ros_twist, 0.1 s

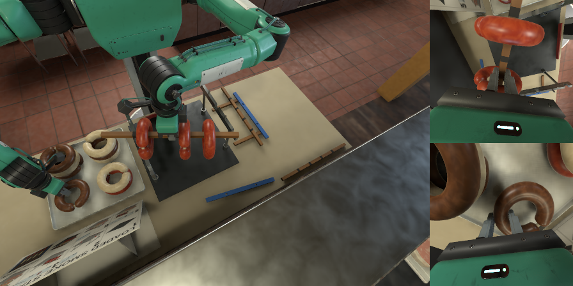R 458 -485 41, 0 1 -100, 71 71 1, 31. L 572 -56 342, -1 -1 -100, -91 40 0, 13. Base. Camera 885 -121 864, -39 27 -88, 45 89 7

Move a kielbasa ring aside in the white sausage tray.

right_twist: {linear: {x: -0.006, y: -0.004, z: -0.060}, angular: {x: -0.12, y: 0.01, z: 0.00}}
right_gripper: {position: 0.000}
left_twist: {linear: {x: 0.000, y: 0.000, z: 0.000}, angular: {x: 0.00, y: 0.00, z: 0.00}}
left_gripper: {position: 0.000}
cmd_vel: {linear: {x: 0.000, y: 0.000}, angular: {z: 0.00}}
